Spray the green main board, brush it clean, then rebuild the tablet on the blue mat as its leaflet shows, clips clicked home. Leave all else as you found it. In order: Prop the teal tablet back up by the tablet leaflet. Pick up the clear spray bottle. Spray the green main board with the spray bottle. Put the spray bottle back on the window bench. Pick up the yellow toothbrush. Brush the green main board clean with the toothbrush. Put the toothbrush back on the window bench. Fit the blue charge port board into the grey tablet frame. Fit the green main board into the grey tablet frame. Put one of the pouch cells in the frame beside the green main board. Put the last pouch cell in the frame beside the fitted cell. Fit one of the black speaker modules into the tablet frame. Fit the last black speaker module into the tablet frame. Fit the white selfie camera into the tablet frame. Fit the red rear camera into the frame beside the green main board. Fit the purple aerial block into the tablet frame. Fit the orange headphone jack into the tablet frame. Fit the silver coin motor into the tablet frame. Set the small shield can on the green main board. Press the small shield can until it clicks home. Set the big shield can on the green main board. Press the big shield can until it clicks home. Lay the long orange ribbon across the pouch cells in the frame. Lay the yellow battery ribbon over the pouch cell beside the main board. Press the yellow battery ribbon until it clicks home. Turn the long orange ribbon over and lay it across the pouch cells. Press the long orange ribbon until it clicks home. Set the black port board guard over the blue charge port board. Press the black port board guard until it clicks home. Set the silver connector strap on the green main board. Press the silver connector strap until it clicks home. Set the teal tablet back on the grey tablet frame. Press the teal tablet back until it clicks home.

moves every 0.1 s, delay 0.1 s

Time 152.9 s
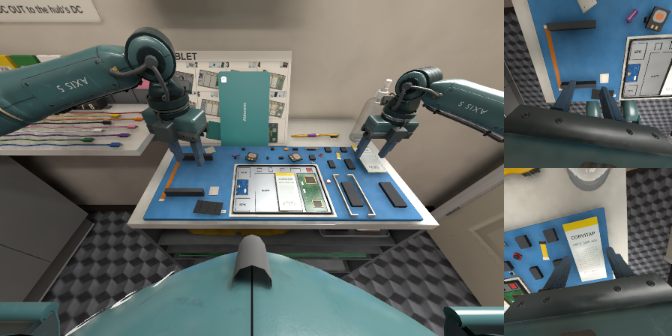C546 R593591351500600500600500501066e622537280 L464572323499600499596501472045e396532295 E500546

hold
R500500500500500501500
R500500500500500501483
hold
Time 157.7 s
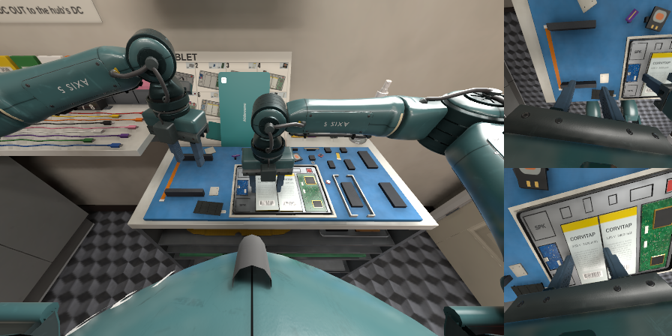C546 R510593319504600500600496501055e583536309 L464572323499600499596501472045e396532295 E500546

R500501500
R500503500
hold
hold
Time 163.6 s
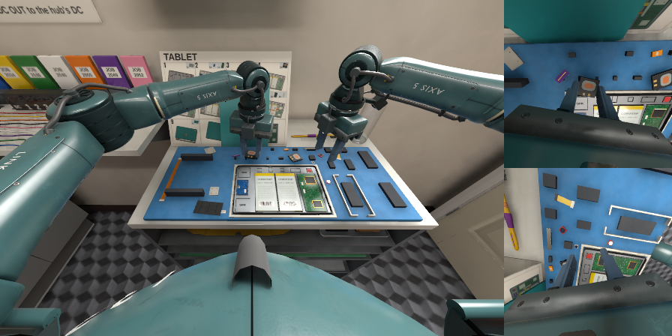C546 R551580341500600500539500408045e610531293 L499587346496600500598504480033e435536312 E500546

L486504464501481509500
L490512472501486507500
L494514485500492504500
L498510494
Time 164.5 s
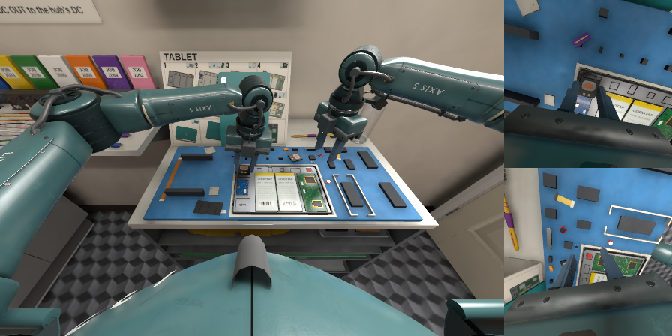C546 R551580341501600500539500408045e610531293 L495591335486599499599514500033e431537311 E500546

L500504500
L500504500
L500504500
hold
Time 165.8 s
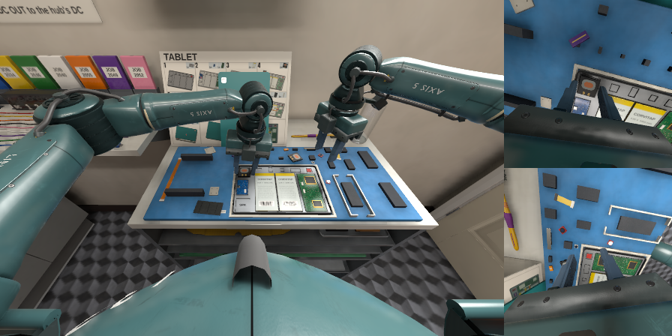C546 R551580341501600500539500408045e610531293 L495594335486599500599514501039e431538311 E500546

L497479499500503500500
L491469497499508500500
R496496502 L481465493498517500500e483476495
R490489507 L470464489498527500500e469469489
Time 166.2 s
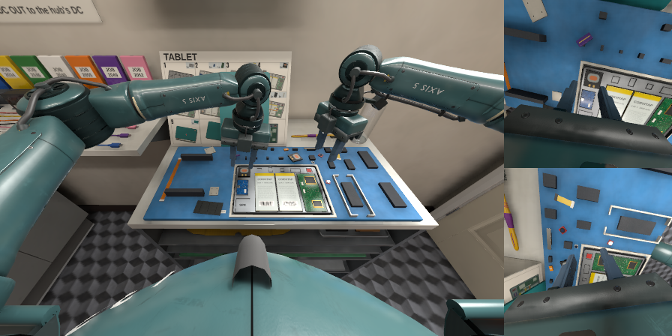C546 R551579341500600500539500408045e609531293 L491582333486599500598513488039e427532310 E500546

R477492516 L463468485497535500500e461475485
R462504526 L460474484496538499500e457485482
R461517526 L460480485496538498500e457484478
R475523517 L460485485497538498500e458490476
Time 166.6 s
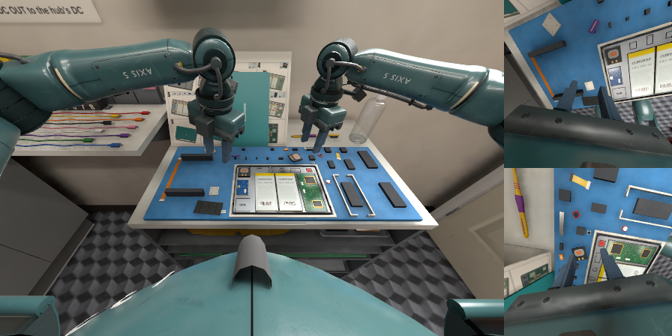C546 R538580350501600500539499408045e597530302 L475570327489599502579510439039e410523302 E500546

R489520507 L462487483497538498500e459499475
L462490483496538498500
R499502501 L462493484496537497500
L462498484496536497500
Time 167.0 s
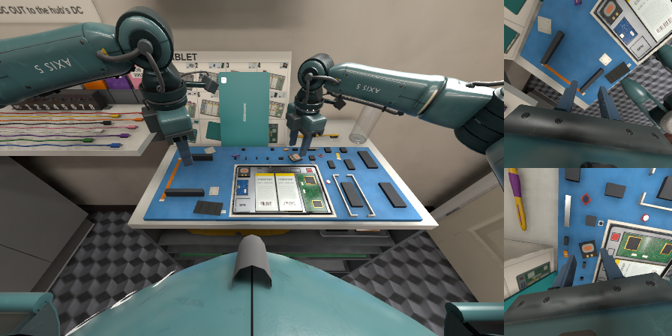C546 R535585352501600500539500408045e594532304 L461566321494600503541505409039e397523294 E500546

L468502487497530497500
L478507491498522498500
L488508495499513499500
hold
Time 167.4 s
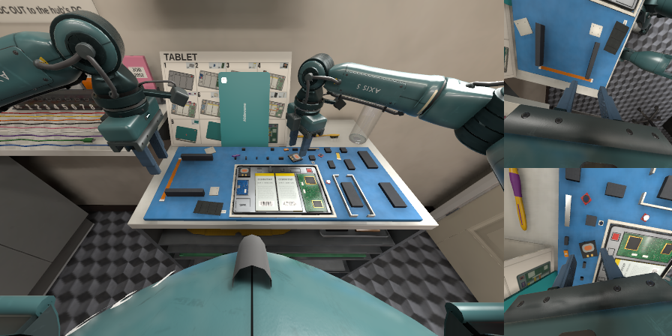C546 R535585352501600500539500408045e594532304 L449568316499600500502500400039e384528283 E500546

hold
L500500500
hold
R501506500
R501515499500501500500
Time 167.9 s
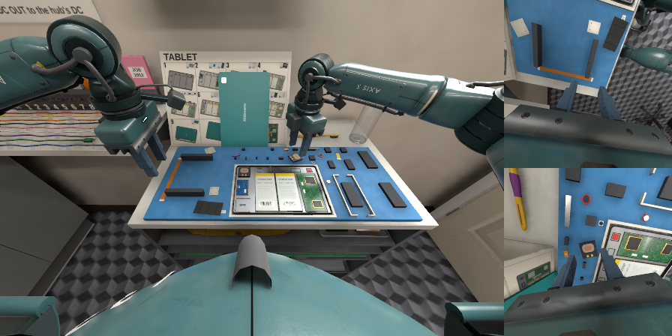C546 R535585352501600500539500408045e594533304 L448568315499600500501500400039e383529282 E500546

R500519499
R500515500
R500510500
hold
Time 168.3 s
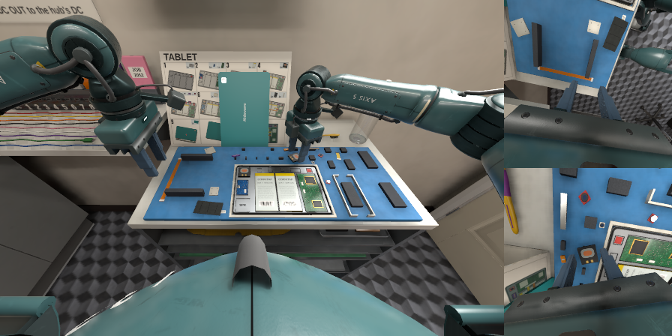C546 R535592351501600500538500407045e594535304 L448568315499600500501500400039e383529282 E500546

hold
R500500500500500501481
hold
R500500500
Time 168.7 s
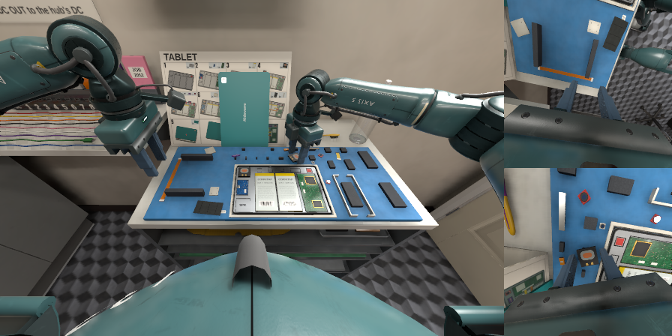C546 R535593351500600500538500407039e595536304 L448568315499600500501500400039e383529282 E500546

hold
hold
R500500500500500500492
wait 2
R500493500
R498487499500499500500
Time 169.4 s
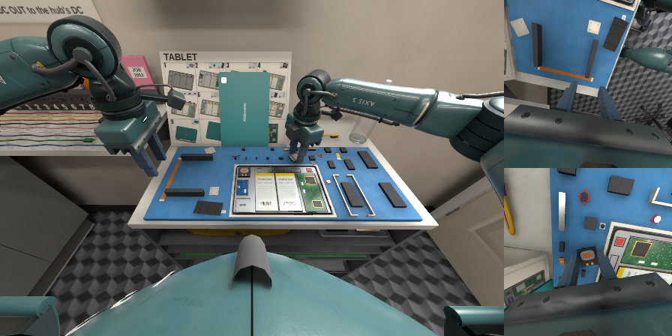C546 R535593351500600500538500407033e595536304 L448568315499600500501500400039e383529282 E500546

R490483491500492500500
R481483480500484501500
R470486469500476502500
R463491462500470504500
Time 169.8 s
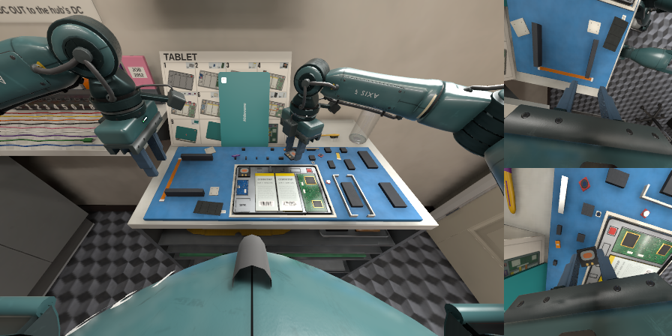C546 R527585344498600500557501418033e594533304 L448568315499600500501500400039e383529282 E500546

R461497459501467504500e491496504
R460500458502466504500e487499506
R460502458502466503500e483503508
R460504459502467504500e479506509
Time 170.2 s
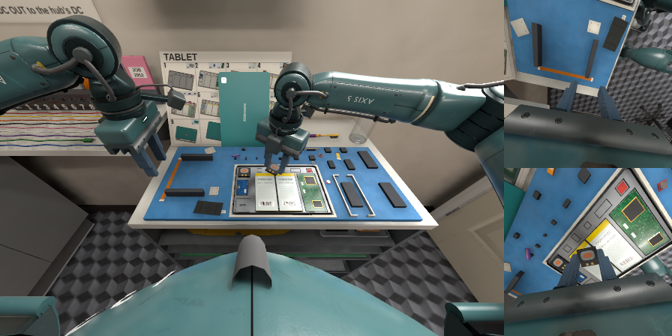C546 R511585326493600501589507455033e588533307 L448568315499600500501500400039e383529282 E500546

R461508459502468504500e477506509
R464511462503470504500e477505508
R474514473502478503500e482507506
R484514484501486502500e487510504
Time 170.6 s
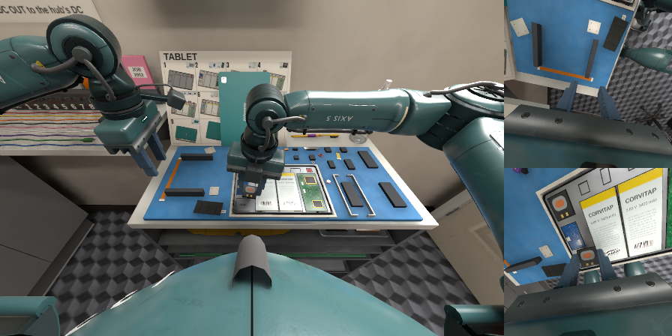C546 R496588311487599500599513495033e580535310 L448568315499600500501500400039e383529282 E500546

R492509493e494506502
R498504497
R500501500500500500500
hold
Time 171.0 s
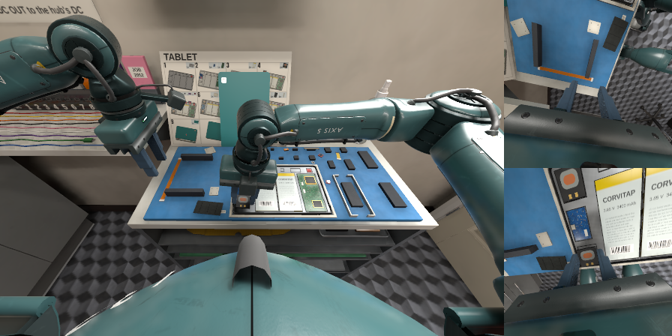C546 R494591309486599500599514501033e578537310 L448568315499600500501500400039e383529282 E500546

hold
R500501500
R500502499
R500503499
R500503500
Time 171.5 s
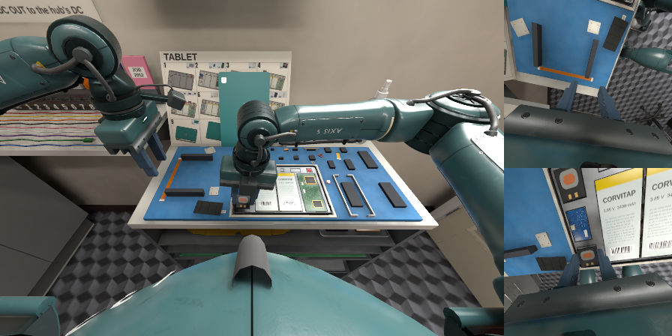C546 R494592308486599500599514501033e578537310 L448568315499600500501500400039e383529282 E500546

R500504500
R500504500
hold
hold
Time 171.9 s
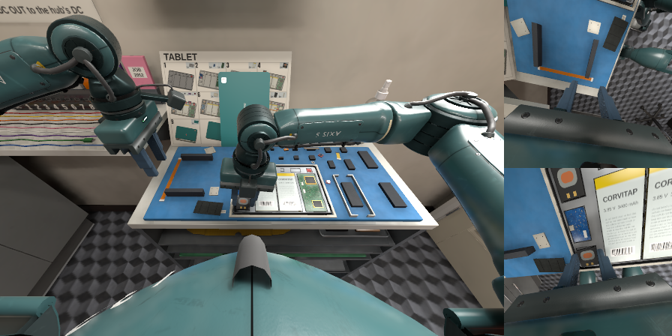C546 R494593308486599500599514501033e578538311 L448568315499600500501500400039e383529282 E500546

R500499500
R500498500
hold
hold
R500501500
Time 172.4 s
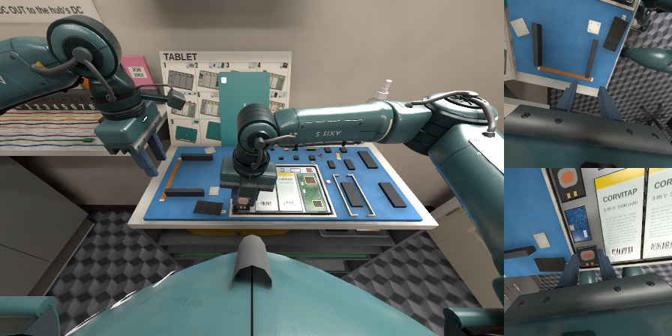C546 R494593308486599500599514501033e578537311 L448568315499600500501500400039e383529282 E500546

R500503500
hold
hold
R500499500
R500497500500501500500
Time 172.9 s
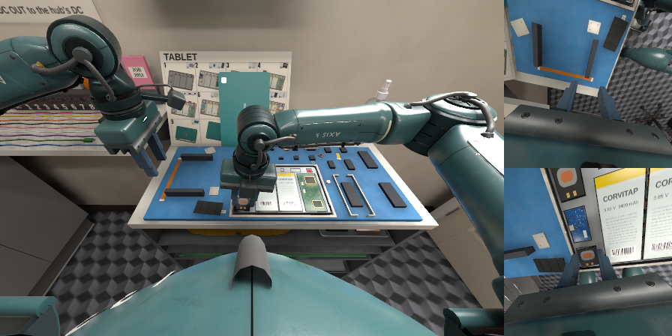C546 R494593308486599500599514501033e578538311 L448568315499600500501500400039e383529282 E500546

hold
hold
R499502500
R499503500
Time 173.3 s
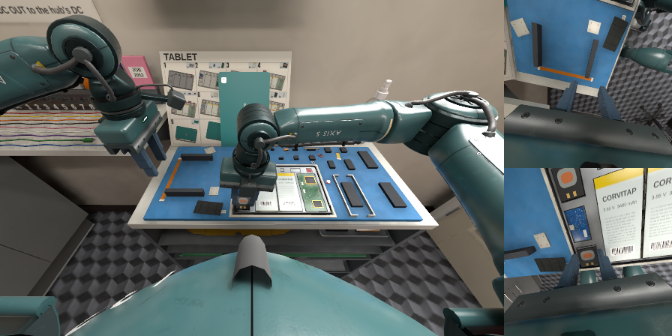C546 R494593308486599500599514500033e578537311 L448568315499600500501500400039e383529282 E500546

hold
hold
R501499500
R501497500500499500500
hold
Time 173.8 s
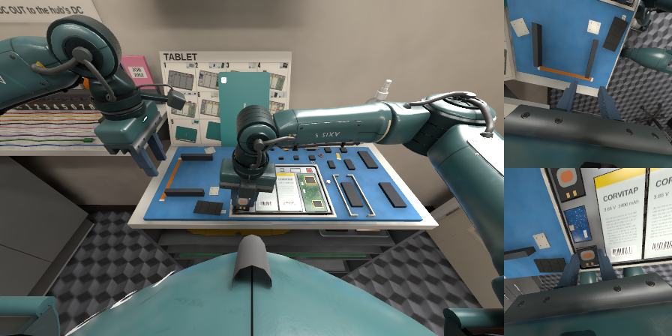C546 R494593308487599500599513500033e578538311 L448568315499600500501500400039e383529282 E500546

hold
R500502500
R500503500
hold
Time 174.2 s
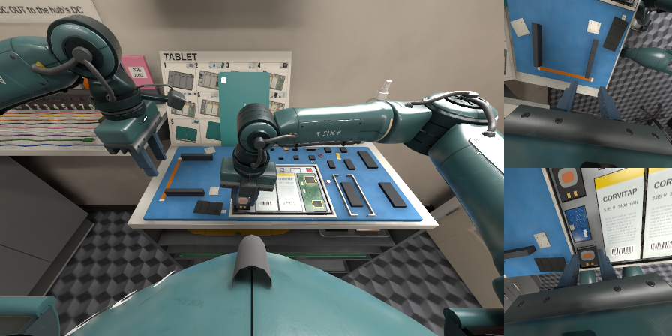C546 R494593308487599500599513501033e578538311 L448568315499600500501500400039e383529282 E500546

R500501500
hold
hold
R500500500500500500510
R500500500500500500506
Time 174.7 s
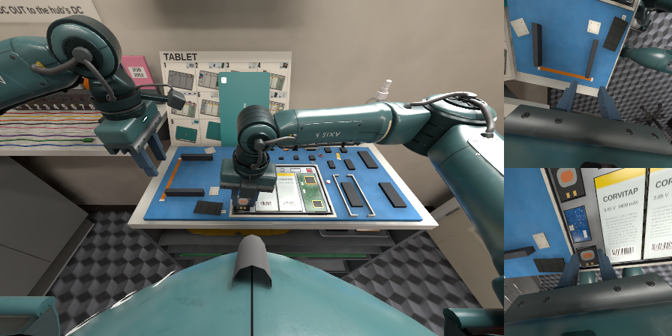C546 R494593308487599500599513501034e578538311 L448568315499600500501500400039e383529282 E500546

R500499500 L501499500500499500500
R500493500 L502495502499494501500
R502485502501500500495 L504490504499486502500
R512480509501500499500 L507491507500475504500
